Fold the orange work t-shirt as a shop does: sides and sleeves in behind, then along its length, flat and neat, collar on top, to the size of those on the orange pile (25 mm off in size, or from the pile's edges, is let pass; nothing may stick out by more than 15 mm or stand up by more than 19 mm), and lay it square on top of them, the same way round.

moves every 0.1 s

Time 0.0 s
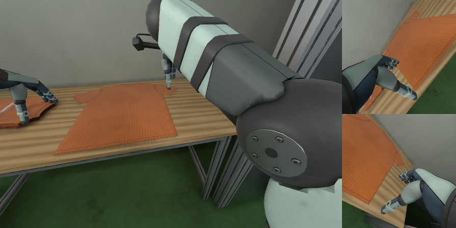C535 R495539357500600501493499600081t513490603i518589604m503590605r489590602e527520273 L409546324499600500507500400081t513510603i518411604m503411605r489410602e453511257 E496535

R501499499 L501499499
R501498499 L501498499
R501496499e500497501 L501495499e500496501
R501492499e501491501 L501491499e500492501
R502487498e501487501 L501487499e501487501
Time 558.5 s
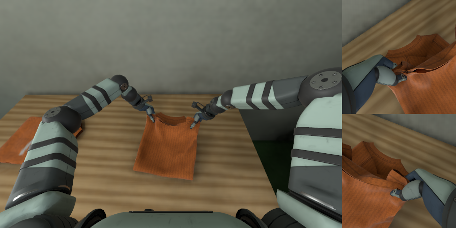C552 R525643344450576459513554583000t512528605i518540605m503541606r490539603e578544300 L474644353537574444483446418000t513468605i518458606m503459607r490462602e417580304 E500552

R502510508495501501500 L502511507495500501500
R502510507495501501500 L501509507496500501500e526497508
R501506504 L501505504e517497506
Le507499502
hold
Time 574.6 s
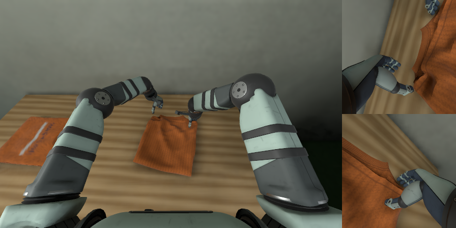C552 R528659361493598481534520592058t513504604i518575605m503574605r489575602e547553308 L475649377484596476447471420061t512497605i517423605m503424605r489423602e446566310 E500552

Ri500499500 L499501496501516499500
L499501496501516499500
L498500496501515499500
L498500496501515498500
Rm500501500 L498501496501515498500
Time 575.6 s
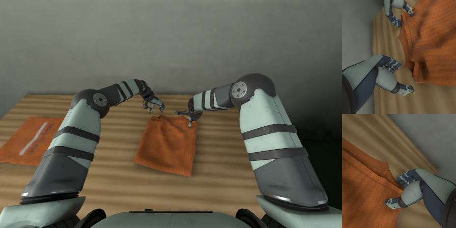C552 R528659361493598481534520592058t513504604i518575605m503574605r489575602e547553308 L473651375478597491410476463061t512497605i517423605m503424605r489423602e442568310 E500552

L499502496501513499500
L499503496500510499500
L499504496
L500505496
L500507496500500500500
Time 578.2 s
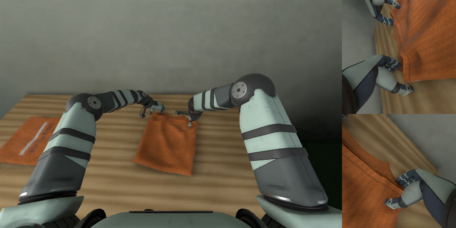C552 R528659361493598481534520592058t513504604i517574606m503575605r489575602e547553309 L473660380483596522404490473061t512497605i518423605m503424605r489423602e436571310 E500552

L499503504507500499500
L499503505507499499500
L499502505507499500500
L499502502504500500500
Li500501500
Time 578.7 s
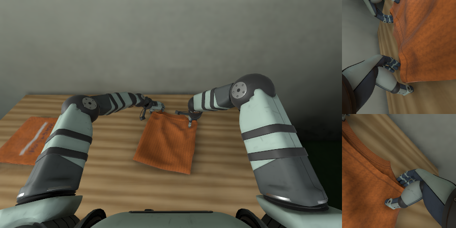C552 R528659361493598481534520592058t513504604i517574605m503574605r489575602e547554309 L473660383485594531404495472062t512497605i517422605m503424605r489423602e433572310 E500552

Rm500501500
Ri500501500
L500501500500499501500t500499500i500503500m500502500r500501500
R500500498 L500498500500498501500t500497500m500501500r500504500
R500499499 L499495500499496500500t501486500i500509501m500504500r500506500
R500498499 L499490500499494499500t500499500i500502500m500501500r500501500
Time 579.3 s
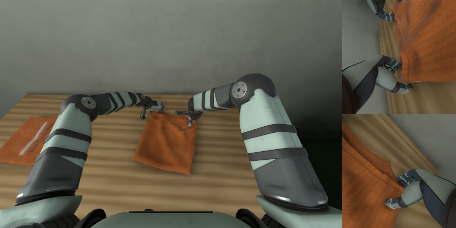C552 R528659360493598480534521592058t513504604i517575605m503575605r489575602e547553308 L473659383485594530406495468050t513490605i517428606m503427605r489428602e433571309 E500552

R500496499i500500501m500500501 L501487499499493499500
R501495499 L501487498498493499500i500498500
R501496499i500499500 L501489499498492499500
R501497498501505500500m500500499 L500493499497490499500
R501498498502510501500 L500496499496488498500
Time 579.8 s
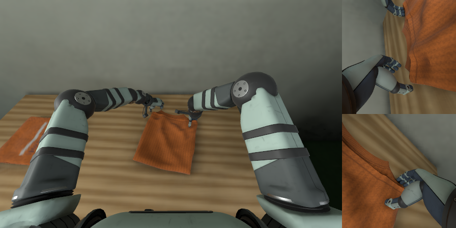C552 R528657360491598482539520590058t513504604i517574605m503575605r489575602e547552308 L473654382483596523412495453057t512495605i518426606m503426605r489426602e432567309 E500552

R502498498503514501500 L500498499496486497500
R503498497504517501500 L501499499497485497500
R504499496504519501500 L501499498496484497500
R505499495504519500500 L501499497496485497500
R505499494504519500500 L501500497496485498500
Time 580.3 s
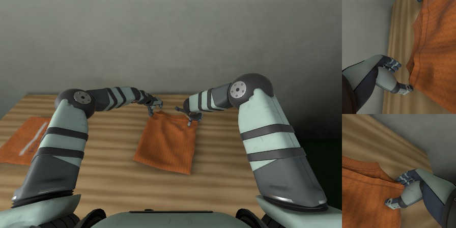C552 R530657359486599491563516576058t513504604i517574605m503575605r489575602e545553308 L473654382484598512427496432057t512495605i518426606m503426605r489426602e433566309 E500552

R506499494504519501500 L502499497496485498500
R506499494504519501500 L502499496496484497500
R507499495504519501500 L501499496496484497500
R506499495504519500500 L500500496496484497500
R506499494504519500500 L500500497496484497500
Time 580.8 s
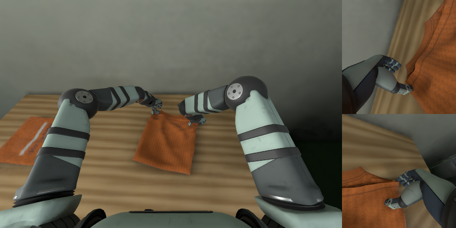C552 R533657357483598506588512547058t513504604i517574605m503575605r489575602e544555308 L474654380488599499452493412057t512495605i518426606m503426605r489426602e435566309 E500552

R505499494504518501500 L501499497496485497500e505508502
R505499495504518501500 L501499497496485498500
R504499496504519500500 L500500497496484498500
R503500496504519500500 L500500498496485497500
R502500497503516501500 L500500498496487497500
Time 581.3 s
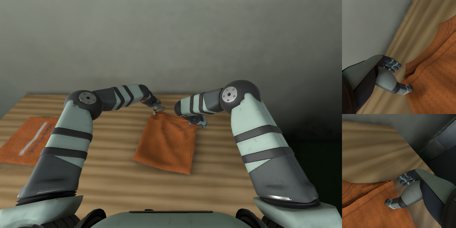C552 R535657356486597519598511515058t513504604i517574605m503575605r489575602e542559309 L474654379496599489478488403057t512495605i518426606m503426605r489426602e437568310 E500552

R501500498503513501500 L500500499497489498500
R501500498502507500500 L500501499
R501501498500502500500 L500503498500498500500
R500502499 L500505498
R500503499 L501506498
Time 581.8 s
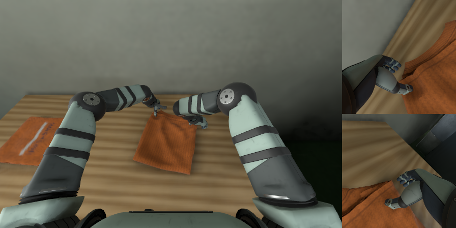C552 R535657356487597521599512506058t513504604i517574605m503575605r489575602e541561309 L474656379498599486486486402057t512495605i518426606m503426605r489426602e439570310 E500552

R500503499 L500507499
R501502499 L500506499
R501502499 L500505499
L500504499
R500500498
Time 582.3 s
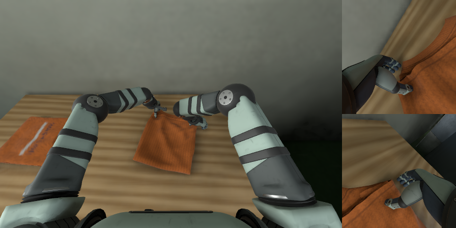C552 R536659356487597521599512506058t513504604i517574605m503575605r489575602e541562309 L474660379498599487486486402057t512496605i518426606m503426605r489426602e440572310 E500552

hold
R500500499
Lt500499500
hold
hold
hold
Lt501499500
L500499499
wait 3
R500499501499494499500
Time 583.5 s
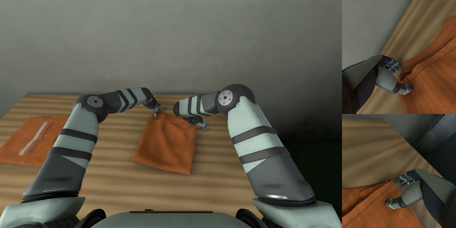C552 R535659356487597521599512507058t513504604i517574605m503575605r489575602e541562309 L474660379498599487486486402056t513495604i518426606m503426605r489426602e440572310 E500552

R500498503498487499500
R500498504498485499500
R500498505498485498500
R499499504497484498500
R499499504497484499500 Lt500501500
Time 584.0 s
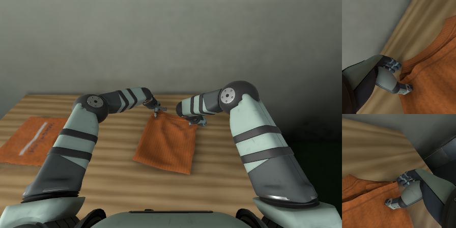C552 R535659358485598512593510535058t513504604i517574605m503575605r489575602e541559309 L474660379498599487486486402056t513495604i518426606m503426605r489426602e440572310 E500552

R499499504498485499500
R499499504498485499500
R498499503497485499500
R498499504497484498500 Lt500499500
R497499504498484498500
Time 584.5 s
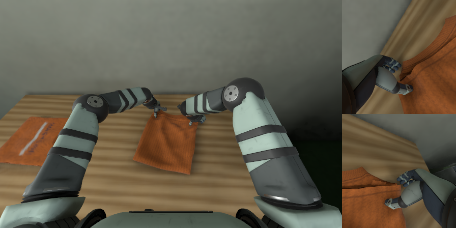C552 R534658361486599503579509560058t513504604i517574605m503575605r489575602e543557309 L474660379498599487486486402057t513495604i518426606m503426605r489426602e440572310 E500552

R497499503498484499500
R497499503498485499500
R497499503497485499500
R496499502497485499500
R496499502498484499500
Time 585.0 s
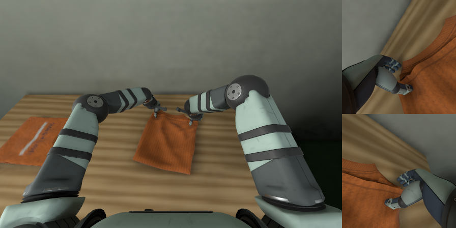C552 R532658362489599494559511580058t513504604i517574605m503575605r489575602e544554308 L474660379498599487486486402056t513495604i518426606m503426605r489426602e440572310 E500552

R496499502498484499500
R496499502497485498500
R496500502497485498500
R496500502498486499500
R497500500500491499500 L500500498502500500500
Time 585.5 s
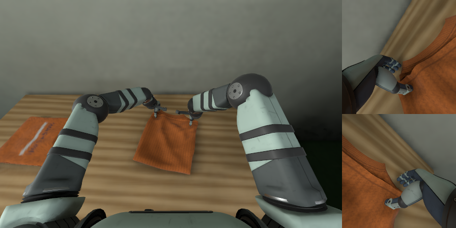C552 R530658364495599488535513593058t513504604i517574605m503575605r489575602e545553308 L474660379498599487486487402056t513495604i518426606m503426605r489426602e440572310 E500552

R499501499503497499500 L500500498504500499500
R500501498504500499500e501505502 L499500498504500499500
R500501498504500499500 L500500498504500499500
R500502498503500499500 L500501498505500499500
R500502499503500499500 L500502498505500499500
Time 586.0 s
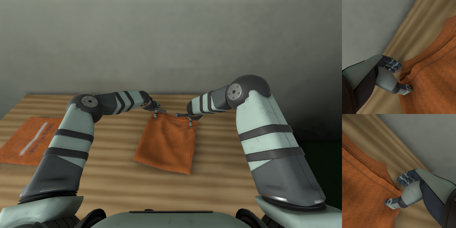C552 R530660364497600493534507594058t513504604i517574605m503575605r489575602e545554308 L474660379499600494486494401057t512495604i518426606m503426605r489426602e436572310 E500552

R500501499502500499500
Rt499500501
hold
hold
hold
R500502499501500501500 L500502499499500498500
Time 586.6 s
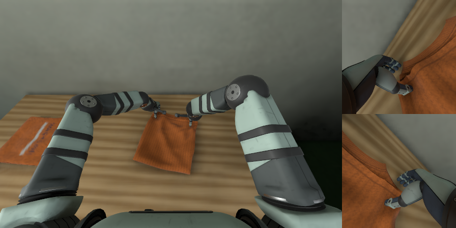C552 R530660364498600495534506594058t513504605i517574605m503575605r489575602e544555308 L474660379500600496486496401057t512496604i518426606m503426605r489426602e435572310 E500552

R501503499501500503500 L500503499497500496500
R501503498500500504500 L499504499496500495500t501498500
R501504499500500503500t500500499 L499504499496500495500
L500503499
Lt501498501
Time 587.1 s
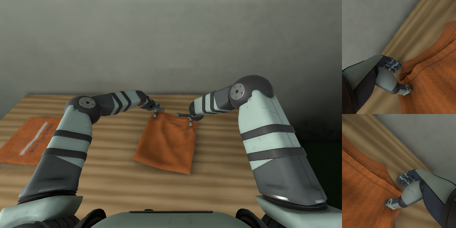C552 R530660365493600495534507594059t512503604i517574605m503575605r489575602e547555309 L474661380507599491486492401057t512496604i518426606m503426605r489426602e434574310 E500552

Rt501501500m500500501
Lt502498501m500500501
R500503498500500501500t501504501i500498500m500498501r500499500 Lt501498500i500501500m500502501r500502500
R499503495499500501500t500507500i500495500m500495500r500495500 L500504495497500500500t500495500i500504500m500505501r500505500
R498504492497500501500t500511500i500492500m500491500r500492500 L500504492495500501500t500492500i500508500m500509500r500508500
R498504492496500501500t500512500i500490500m500488500r500490500 L500505492495500501500t500489500i500510500m500512500r500510500
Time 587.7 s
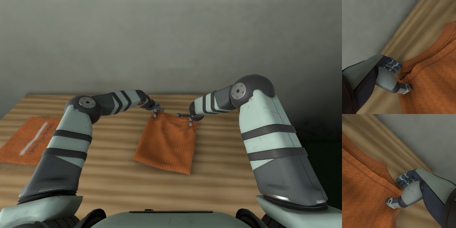C552 R529660363492599494534509594050t512508604i517569605m503571605r489571602e547554309 L474660379507599488486489402050t512492605i517430606m504429605r489431602e434573310 E500552

R498504494497500501500t500512500i500489500m500488500r500489500 L500505493495500501500t500490500i500511500m500512500r500511500
R499504495498500501500t501508500i500497500m500499500r500495500 L499505493496500500500t501490500i500505500m500504501r500505500
R499503495498500502500t502524495i500488498m500496499r500496500 L499504494496500500500t501497500i500505500m500504501r500504500
R499503495497501501500t504538486i500480494m500491497r500496500 L499504495496500501500t501496500
R500504497498501501500t505539482i499478492m500487496r500495500 L500505495497500501500t501493499i500505499m500502500r500503500
